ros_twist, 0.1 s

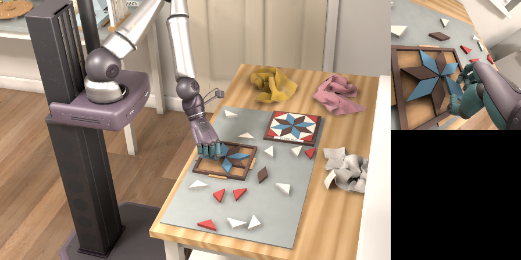R 418 -19 31, 0 0 -100, 70 -71 0, 15, tips 17 25 107, 17 66 108, 6 44 66, -10 41 59, -21 40 54. Base. Camera 891 -1338 1123, -30 76 -57, 94 32 -7

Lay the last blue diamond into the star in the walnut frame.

twist: {linear: {x: -0.002, y: 0.002, z: -0.018}, angular: {x: 0.03, y: -0.05, z: -0.01}}
gripper: {position: 0.012}
thumb: {thumb_x: 0.000, thumb_y: 0.000, thumb_z: 0.000}
index: {index_x: 0.000, index_y: 0.000, index_z: 0.000}
middle: {middle_x: 0.000, middle_y: 0.000, middle_z: 0.000}
ring: {ring_x: 0.000, ring_y: 0.000, ring_z: 0.000}
little: {little_x: 0.000, little_y: 0.000, little_z: 0.000}
cmd_vel: {linear: {x: 0.000, y: 0.000}, angular: {z: 0.00}}
